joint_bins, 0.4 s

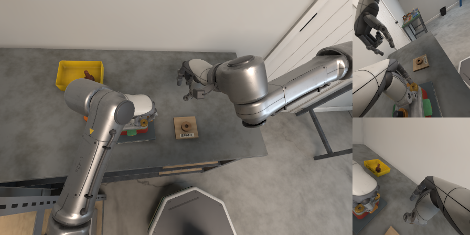R joints 67 36 -87 119 26 -79 109, 581 25 1048, 3 17 -99, 100 2 3, 23, tips 14 24 134, 16 78 136, 7 47 80, -11 44 71. L joints 21 29 -21 111 63 -87 -40, 547 163 953, 0 0 -100, -14 99 0, 11, tips 16 -33 133, 16 -72 134, 7 -48 67, -11 -47 60. Torso joints 885. Base. Camera 328 208 1506, 33 -26 -91, -32 -93 15

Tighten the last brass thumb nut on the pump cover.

128 128 128 127 128 129 128 55 128 128 128 128 128 128 128 128 128 128 128 128 129 128 128 127 128 128 128 29 127 131 128 128 124 128 128 128 128 128 128 128 128 128 128 128
